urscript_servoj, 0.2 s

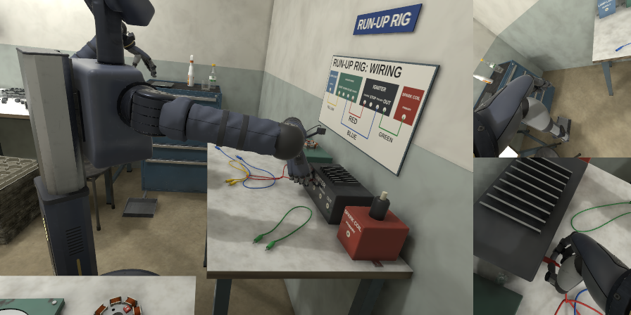R joints 82 49 -91 85 -113 91 -9, 612 -357 42, 49 15 -86, -51 -75 -42, 0, tips 17 36 107, 18 56 109, 7 45 62, -10 43 56, -22 42 51. L joints -45 80 90 113 92 -98 13, 366 489 317, 0 0 -100, -100 0 0, 96, tips 15 12 123, 21 -106 124, 4 -106 125, -13 -107 122, -28 -104 102. Torso joints 671. Base. Camera -234 -835 494, 65 66 -38, 74 -67 11
servoj([1.4353, 0.8577, -1.5852, 1.4788, -1.9705, 1.5840, -0.1553]) # right
rq_move(255) # right
set_thumb([0.017, 0.036, 0.107]) # right
set_index([0.018, 0.056, 0.109]) # right
set_middle([0.007, 0.045, 0.062]) # right
set_ring([-0.010, 0.043, 0.056]) # right
set_little([-0.022, 0.042, 0.051]) # right
servoj([-0.7867, 1.4005, 1.5731, 1.9656, 1.6032, -1.7075, 0.2266]) # left
rq_move(0) # left
set_thumb([0.015, 0.012, 0.123]) # left
set_index([0.021, -0.106, 0.124]) # left
set_middle([0.004, -0.106, 0.125]) # left
set_ring([-0.013, -0.107, 0.122]) # left
set_little([-0.028, -0.104, 0.102]) # left
set_torso([0.671])
set_base([0.000, 0.000, 0.0000])

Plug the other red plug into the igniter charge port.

servoj([1.4453, 0.8708, -1.5817, 1.5074, -1.9652, 1.6005, -0.1455]) # right
rq_move(249) # right
set_thumb([0.017, 0.034, 0.107]) # right
set_index([0.018, 0.058, 0.109]) # right
set_ring([-0.010, 0.043, 0.055]) # right
servoj([-0.7862, 1.3994, 1.5738, 1.9662, 1.6035, -1.7083, 0.2262]) # left
set_base([0.000, 0.000, -0.0001])
